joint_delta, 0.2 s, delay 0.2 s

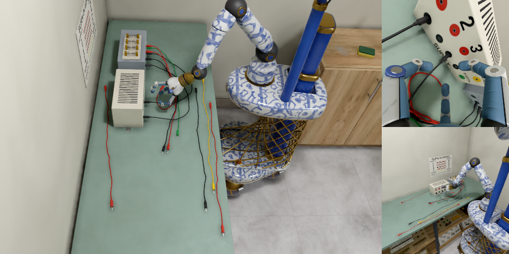R joints -16 33 17 122 50 -34 25, 578 215 78, 76 7 -65, 41 -83 38, 56, tips 0 -35 138, 31 18 140, -32 18 139. Torso joints 488. Base. Camera 438 1528 1397, -2 -65 -76, -100 -6 7

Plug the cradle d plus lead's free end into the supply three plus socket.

R419449456474837461323520t500489508i509504507m492504507 B500500500
